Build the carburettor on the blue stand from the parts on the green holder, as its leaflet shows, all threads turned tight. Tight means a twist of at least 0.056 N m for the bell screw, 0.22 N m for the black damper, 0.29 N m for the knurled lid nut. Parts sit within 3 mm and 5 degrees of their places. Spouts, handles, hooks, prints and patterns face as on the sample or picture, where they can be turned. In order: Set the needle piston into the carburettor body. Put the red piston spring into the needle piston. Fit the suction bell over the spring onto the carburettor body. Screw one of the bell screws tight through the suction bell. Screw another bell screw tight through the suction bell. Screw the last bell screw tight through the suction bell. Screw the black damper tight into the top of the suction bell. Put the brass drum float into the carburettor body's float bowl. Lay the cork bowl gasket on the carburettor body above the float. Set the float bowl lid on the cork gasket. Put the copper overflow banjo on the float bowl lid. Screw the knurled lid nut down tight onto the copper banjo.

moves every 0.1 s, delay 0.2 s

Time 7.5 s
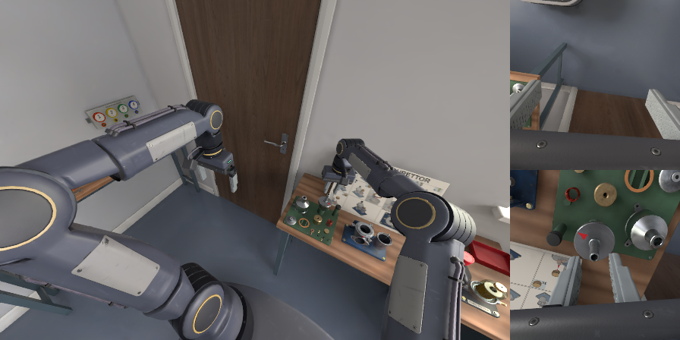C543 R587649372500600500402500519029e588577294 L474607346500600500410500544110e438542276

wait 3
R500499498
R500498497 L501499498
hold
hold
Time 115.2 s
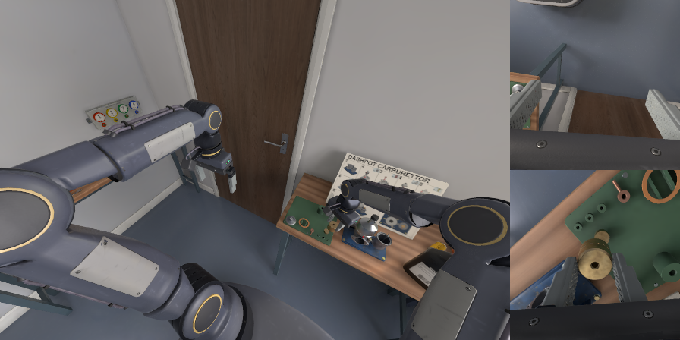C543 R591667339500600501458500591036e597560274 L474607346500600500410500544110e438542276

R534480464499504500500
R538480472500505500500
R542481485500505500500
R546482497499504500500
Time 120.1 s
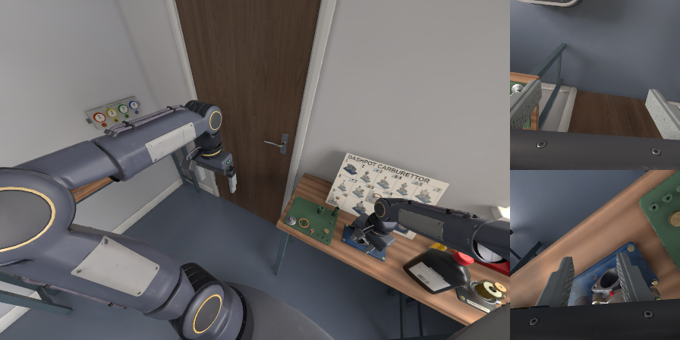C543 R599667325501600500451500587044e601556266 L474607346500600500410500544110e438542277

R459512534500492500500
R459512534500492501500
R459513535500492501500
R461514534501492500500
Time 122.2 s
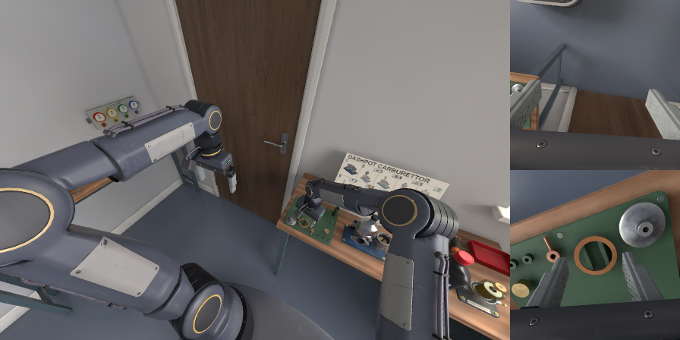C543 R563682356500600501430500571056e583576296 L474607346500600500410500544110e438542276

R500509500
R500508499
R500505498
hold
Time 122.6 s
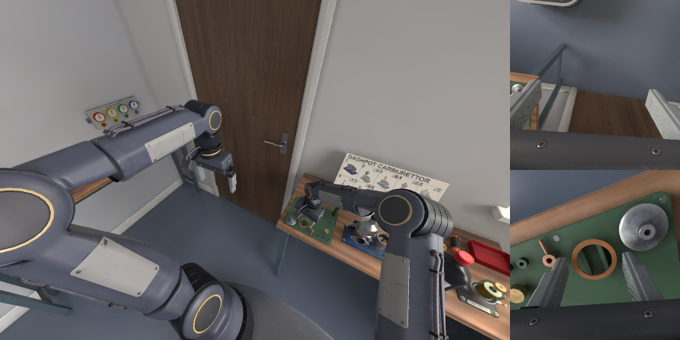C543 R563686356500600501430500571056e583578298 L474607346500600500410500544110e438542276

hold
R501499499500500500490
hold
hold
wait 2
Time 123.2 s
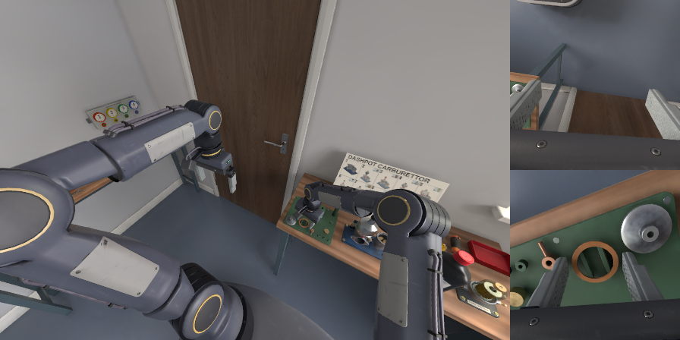C543 R563686356500600500430500572052e583578298 L474607346500600500410500544110e438542276

hold
hold
hold
R499500499
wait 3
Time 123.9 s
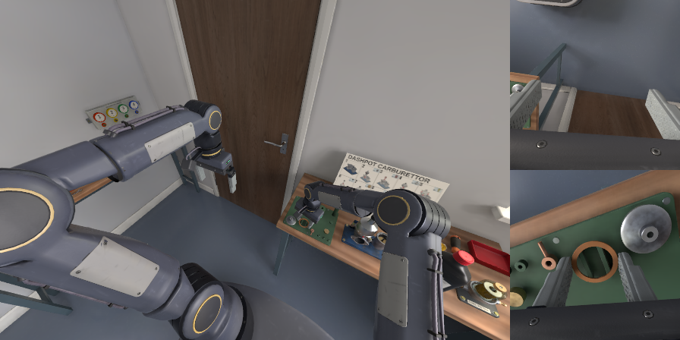C543 R563686356500600500430500572048e583578298 L474607346500600500410500544110e438542276

R500497499
R502493497
R509484489500502500500e510488489
R518475480500505500500
R526472472500507500500
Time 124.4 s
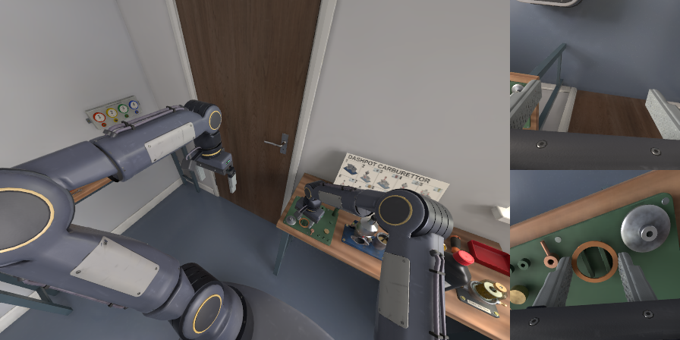C543 R565683354500600500431500572048e584576296 L474607346500600500410500544110e438542276

R531475467500508500500
R533478464500507500500
R533480464500507500500
R534480465499508500500
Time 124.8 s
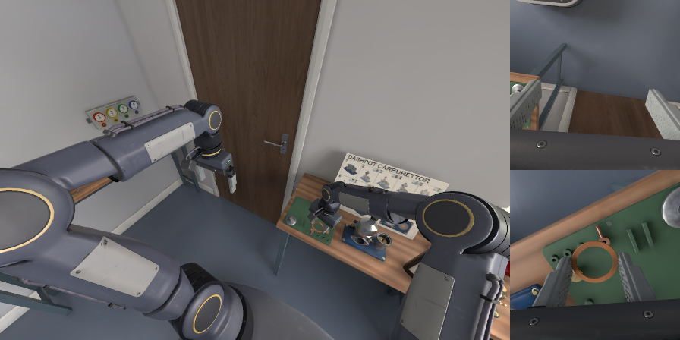C543 R577672341500600501439500580048e592563282 L474607346500600500410500544110e438542276

R535479465499508500500
R536480467500507500500
R539479469500507500500
R541478475499508500500
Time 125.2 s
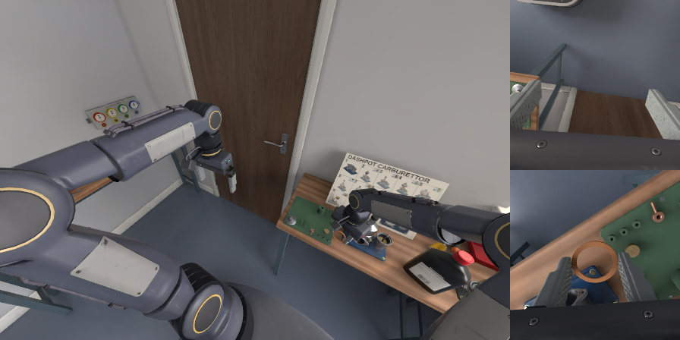C543 R593663326500600501449499586048e598554266 L474607346500600500410500544110e438542276

R543479481499508500500e511495474
R545480492500507500500
R547481503500507500500
R546485514500507500500
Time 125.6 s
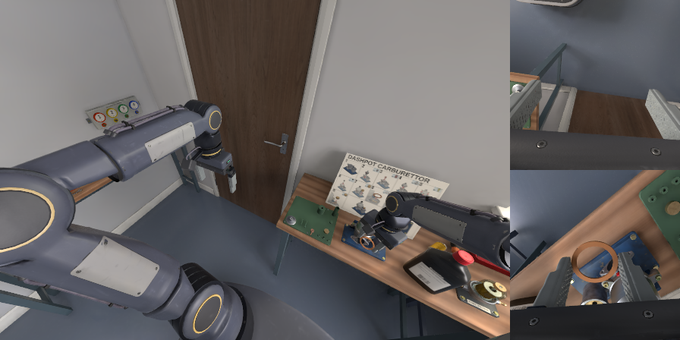C543 R612654319500600501459499591048e602551254 L474607346500600500410500544110e438542277

R543492521500507500500
R538508523500508500500
R530524518500507499500
R517531510500505499500
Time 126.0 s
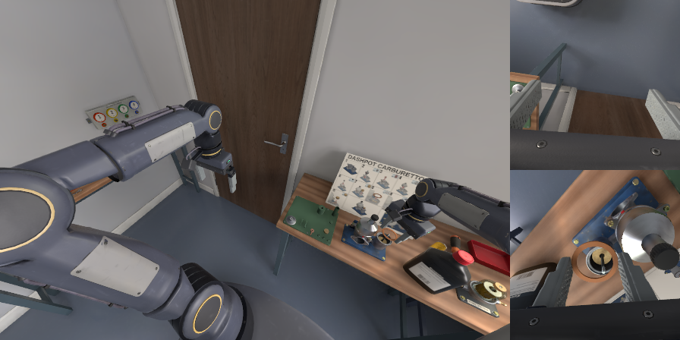C543 R631652327499600500470500595048e607558260 L474607346500600500410500544110e438542277

R506530503500503499500
R500526500
R499521500501500500500
R499512499
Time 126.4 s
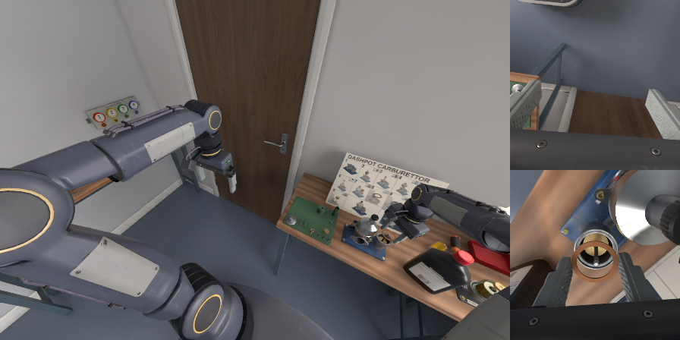C543 R635665330500600500475500597048e611565267 L474607346500600500410500544110e438542276

hold
hold
hold
hold
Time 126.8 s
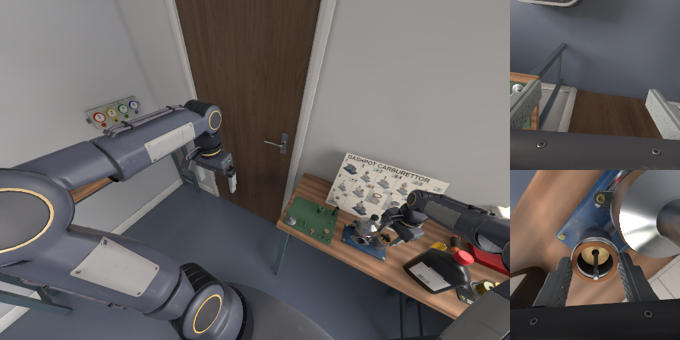C543 R635668330500600500475500597048e611566268 L474607346500600500410500544110e438542276

hold
R500500500
R500501500
R500503500
R500504500
R500503499
hold
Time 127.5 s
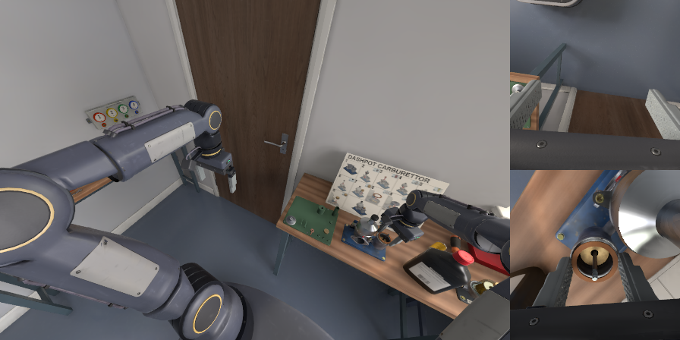C543 R635669330500600500475500597048e612567269 L474607346500600500410500544110e438542276

hold
hold
R499499499500500500507
hold
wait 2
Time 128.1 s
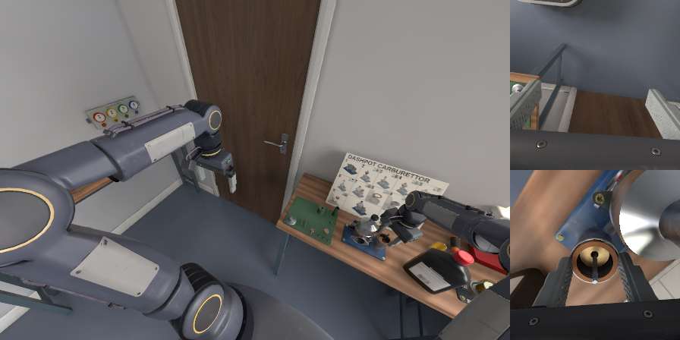C543 R635670330500600500475500597048e612567269 L474607346500600500410500544110e438542276

R500500500
hold
R500499499
hold
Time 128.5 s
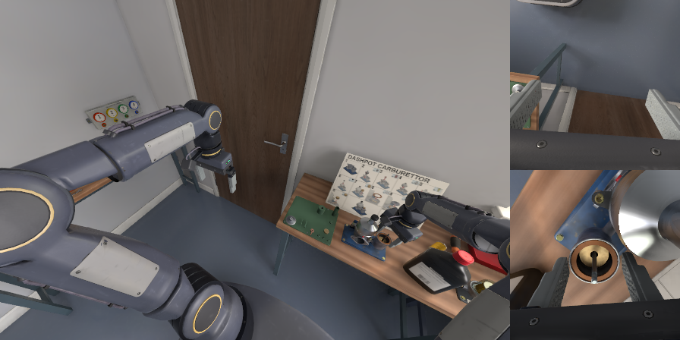C543 R635670330500600500475500597055e612567269 L474607346500600500410500544110e438542276

hold
R499496499
R498490498500500500471
R493478491500499500500
R485471483
R472480476500498500500
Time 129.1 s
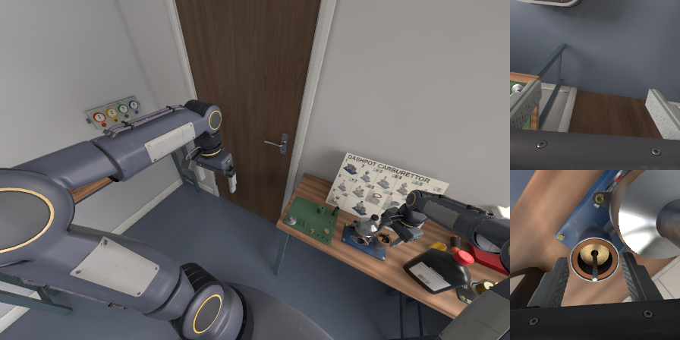C543 R635667329500600500475500597055e610564266 L474607346500600500410500544110e438542276

R461495475500497500500e489480480
R454503489
R450506506500498500500
R450508517500497500500
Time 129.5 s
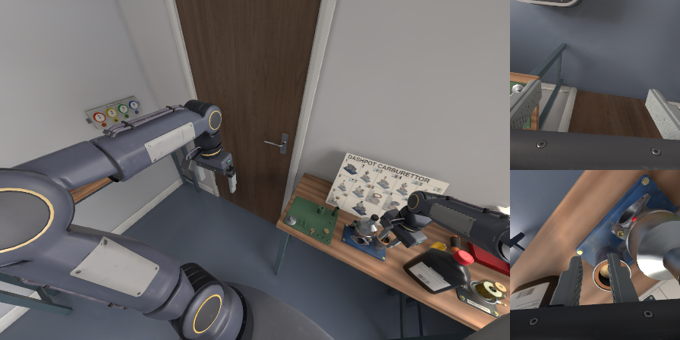C543 R621661320500600501472500596026e605555259 L474607346500600500410500544110e438542277

R451507522500497500500
R453507524500498500500
R454507526500498501500
R455507527500498501500
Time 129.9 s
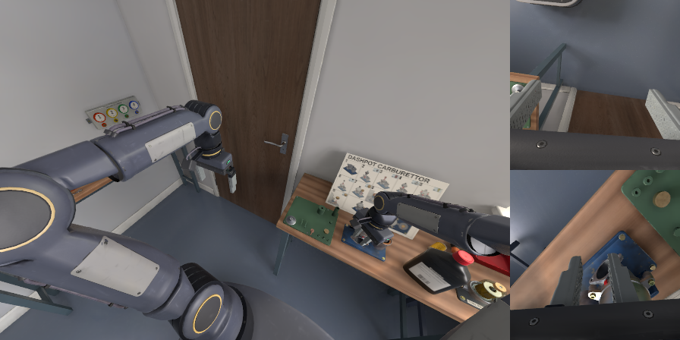C543 R600664328501600500468500595026e598556269 L474607346500600500410500544110e438542277

R455507527500497500500
R455507528500497500500e481514528
R454507528
R454508528501498500500
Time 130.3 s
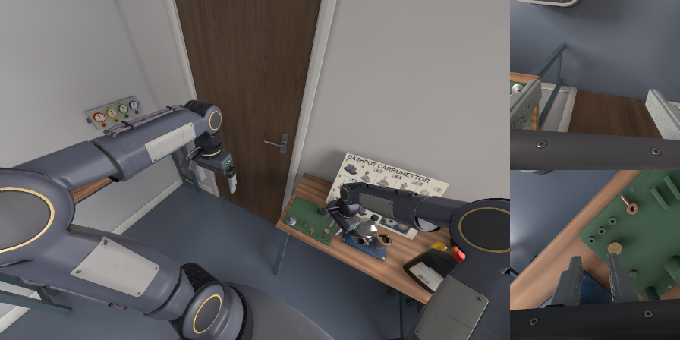C543 R580667341500600500464500593026e589561281 L474607346500600500410500544110e438542276

R456508528501497500500
R457512527500497500500
R460517524501498500500
R471520517501498501500
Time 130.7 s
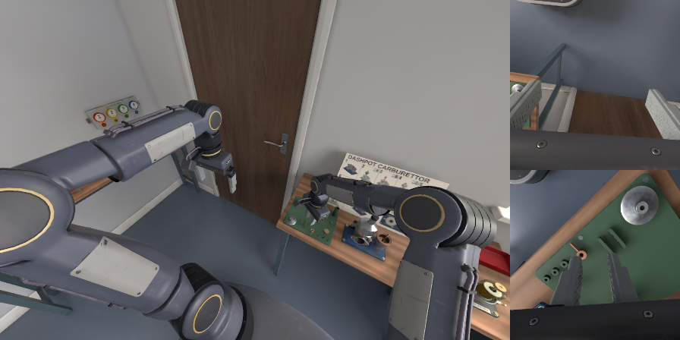C543 R560671354501600500461500592026e577569294 L474607346500600500410500544110e438542276

R484519510
R494512504
hold
hold
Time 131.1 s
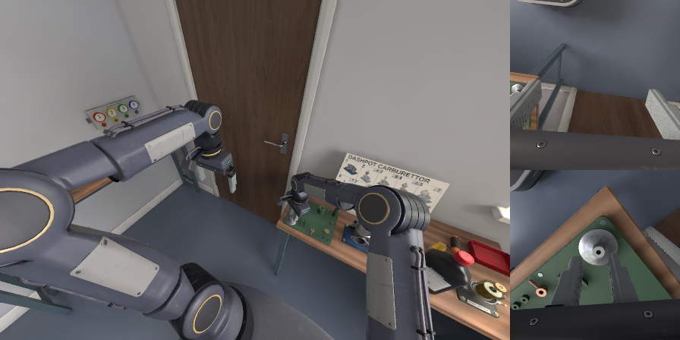C543 R549680360500600500459500591026e571577300 L474607346500600500410500544110e438542276

hold
hold
R501503499
R501507499
R501510499
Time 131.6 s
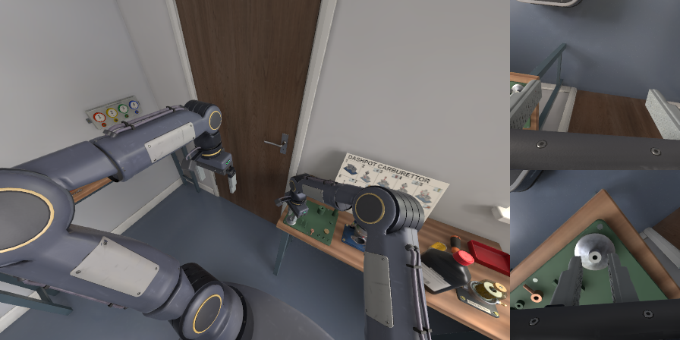C543 R549681361500600500459500591026e571577300 L474607346500600500410500544110e438542276

R500510499
R500506499
hold
hold
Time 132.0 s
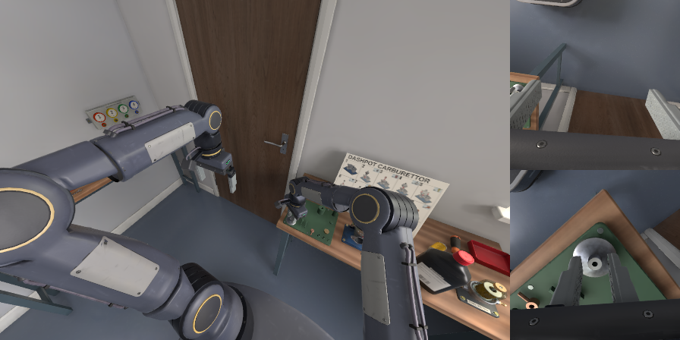C543 R549685361500600500459500591026e571579301 L474607346500600500410500544110e438542276

R500499499500499500485
hold
hold
hold
hold
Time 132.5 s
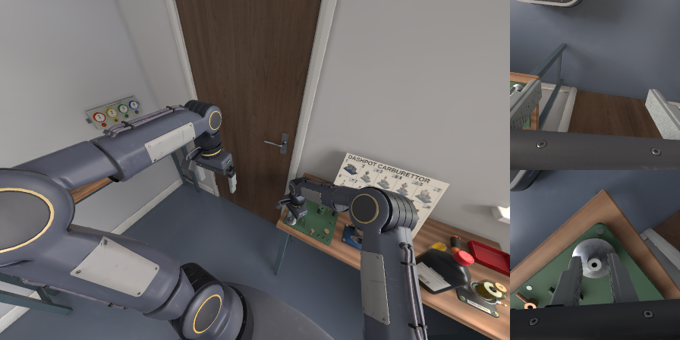C543 R549685361500600500458500591023e571579301 L474607346500600500410500544110e438542276

hold
hold
R501500498500500500497
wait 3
R500497499
R502493498
R512484492e512488491
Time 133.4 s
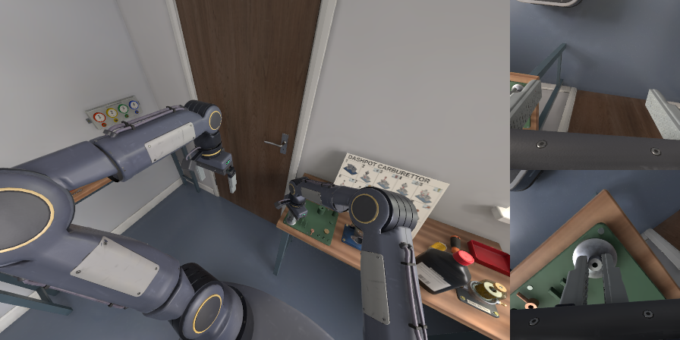C543 R549685360500600500458500591014e571579301 L474607346500600500410500544110e438542276

R523477484e520480483
R533477478e524476478
R539480474e526476476
R543482472e527478474
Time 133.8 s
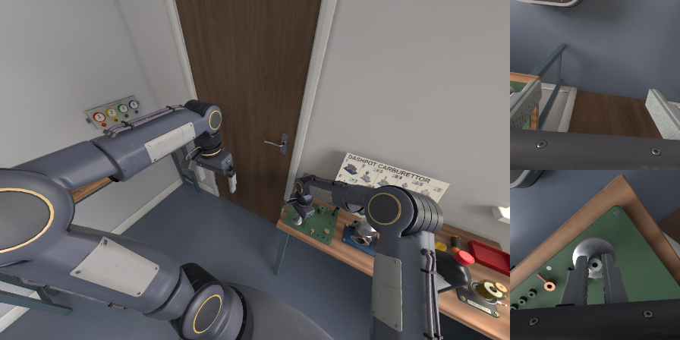C543 R558676355500600500458500591014e578571295 L474607346500600500410500544110e438542276

R543484472e526481473
R542485472e525484472
R542485472
R543485471
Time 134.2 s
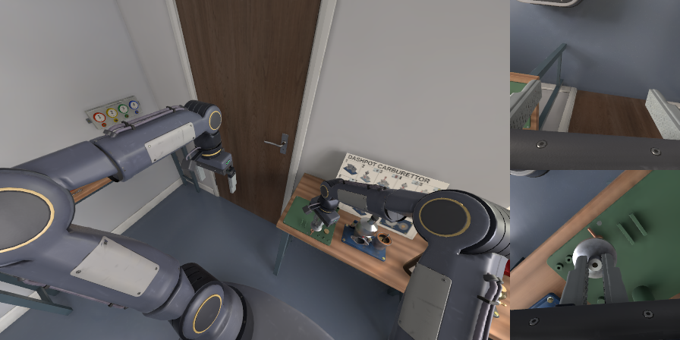C543 R576670343500600500458499591014e590562282 L474607346500600500410500544110e438542276

R541485472
R543485472
R542486473
R545485474
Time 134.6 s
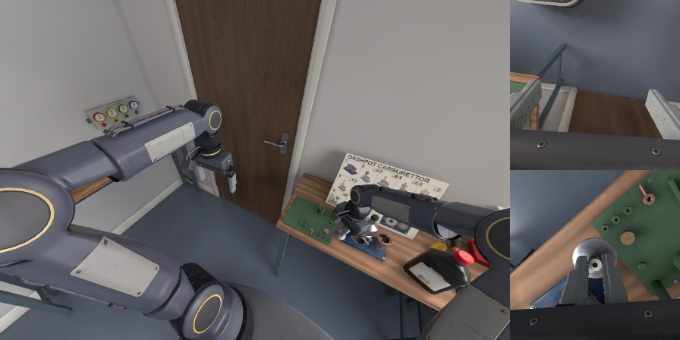C543 R595663331500600501458499591014e598556269 L474607346500600500410500544110e438542276

R545484477
R545485482
R547485487
R546488502
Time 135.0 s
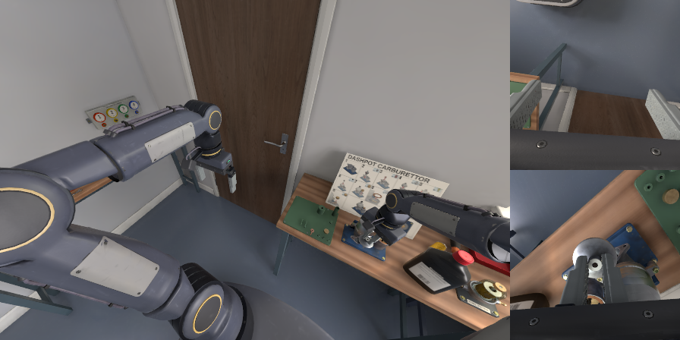C543 R615657321500600500458499591014e603554257 L474607346500600500410500544110e438542277

R541492518
R531500523e514520519
R520507520e512519518
R510507512
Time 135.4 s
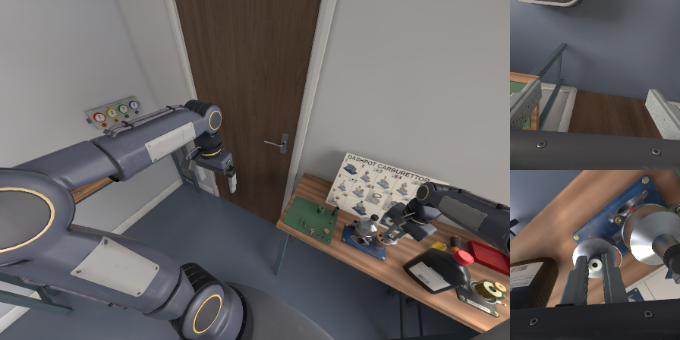C543 R632654326499600500458500591014e609559260 L474607346500600500410500544110e438542276

R502504504
hold
hold
hold
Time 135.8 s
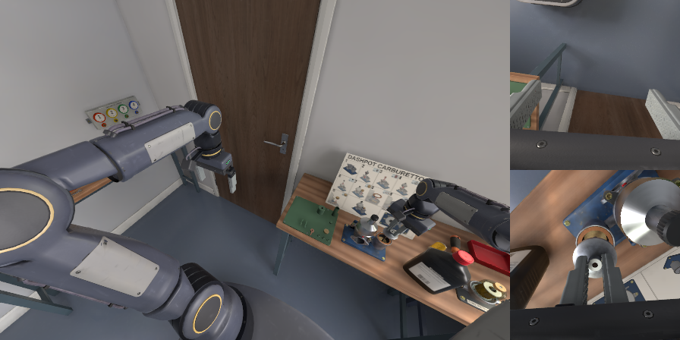C543 R635656330500600500458500591014e611563264 L474607346500600500410500544110e438542276

hold
hold
hold
R499499499
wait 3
R500500500
R500502500
R500504499
R500505498
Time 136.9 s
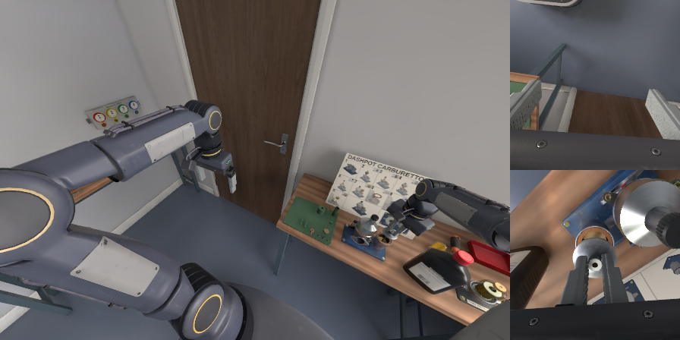C543 R635657330500600500458500591014e611563264 L474607346500600500410500544110e438542276

R499505499
R499505499
R500504499
R500504499
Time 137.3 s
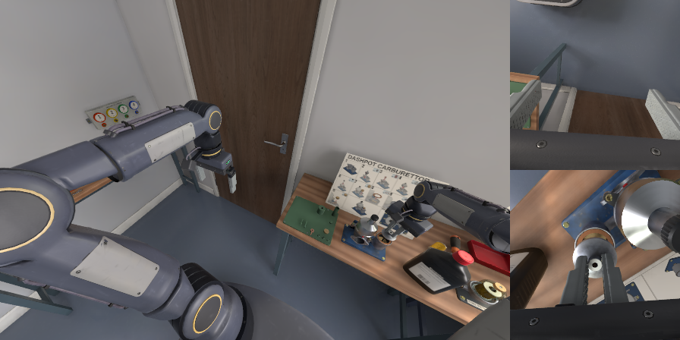C543 R635659330500600500458500591014e611564265 L474607346500600500410500544110e438542276

R500505499
R499505499
R499505499
R500505499
